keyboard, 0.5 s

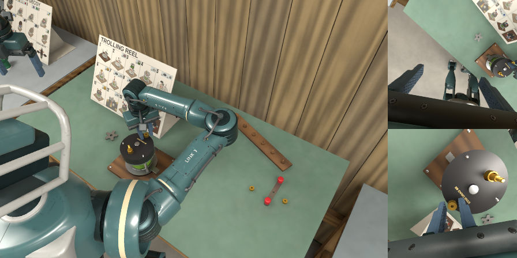R -199 844 690, 0 100 1, -89 0 -45, 25. L -536 575 724, 0 100 -1, 99 0 -11, 110. Base. Camera 990, -2 77 64, 100 3 0

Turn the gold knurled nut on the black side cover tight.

R> e23 x12
